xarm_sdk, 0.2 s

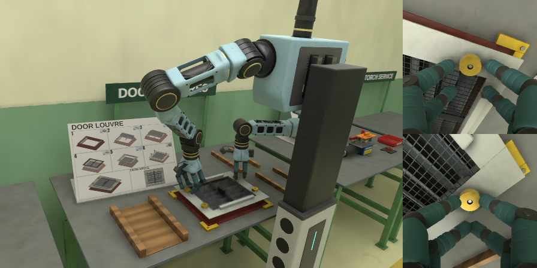R 215 23 58, -6 -6 -100, 72 -69 -1, 17, tips 17 -17 131, 19 17 131, -19 6 127, -19 -5 127. L 242 271 58, 2 -8 -100, 96 28 0, 33, tips 19 25 131, 19 -25 131, -19 -24 131, -19 24 131. Base. Camera -606 924 685, 73 -59 -35, -60 -79 9
right.set_servo_cartesian([215.2, 22.5, 57.5, -179.7, 4.9, 46.1])
right.set_gripper_position(132)
right.move_thumb(17.0, -16.6, 130.6)
right.move_index(18.6, 17.0, 130.8)
right.move_middle(-18.6, 6.4, 127.1)
right.move_ring(-18.6, -4.9, 126.9)
left.set_servo_cartesian([242.4, 271.0, 58.2, -179.7, 4.8, 106.3])
left.set_gripper_position(254)
left.move_thumb(19.0, 24.8, 130.8)
left.move_index(18.6, -24.8, 131.2)
left.move_middle(-18.6, -24.4, 131.0)
left.move_ring(-18.6, 24.5, 131.0)
base.move(0.0, 0.0, 0.0)

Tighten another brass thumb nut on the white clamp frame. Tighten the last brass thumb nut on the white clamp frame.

right.set_servo_cartesian([214.9, 22.4, 57.2, -179.7, 4.9, 45.5])
right.set_gripper_position(20)
right.move_thumb(18.1, -3.7, 125.7)
right.move_index(18.1, -3.5, 122.3)
right.move_middle(-18.6, -2.2, 122.5)
right.move_ring(-18.6, 3.7, 122.3)
left.set_servo_cartesian([242.7, 270.7, 60.4, -179.7, 4.8, 106.3])
left.set_gripper_position(277)
left.move_thumb(19.0, 27.7, 130.8)
left.move_index(18.6, -27.9, 131.2)
left.move_middle(-18.6, -27.5, 131.0)
left.move_ring(-18.6, 27.5, 130.9)
base.move(0.0, 0.1, 0.0)
